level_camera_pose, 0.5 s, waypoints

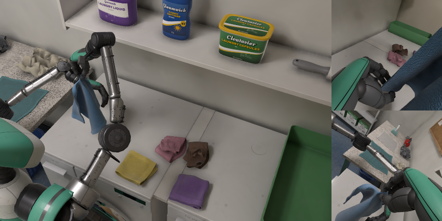R -313 848 990, -4 100 2, -89 -4 45, 0, tips 20 44 123, 22 59 127, 4 47 123, -13 47 122, -28 49 109. L -285 1045 1027, 25 62 -74, -95 1 -31, 23, tips 15 -28 124, 21 -66 125, 4 -66 125, -12 -63 122, -27 -69 109. Base. Camera 2066, 0 72 69, 100 0 0
R422712497496600502411496545000t500500500i500500500m500500500r500500500l500500500 L429761507525562426405501469023t500500500i500500500m500500500r500500500l500500500 B500500500

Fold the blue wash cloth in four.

Rt500532482i498474489m500496497 L429761507525562426405501469008t500492500i500508500m500509500r500512500l500510500
